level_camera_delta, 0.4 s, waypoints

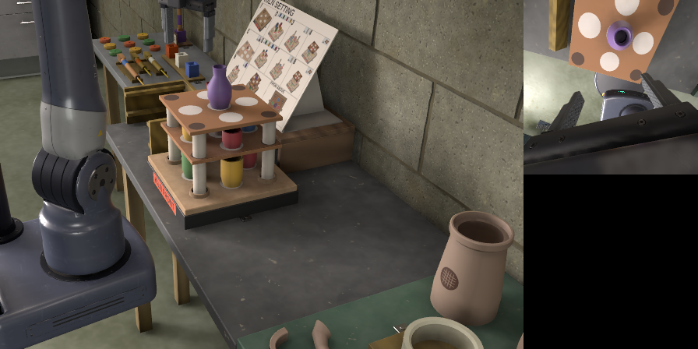R -140 393 1251, 0 100 0, 85 0 -52, 90. Base. Camera 760, 1 49 87, 100 -3 0

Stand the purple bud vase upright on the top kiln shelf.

done
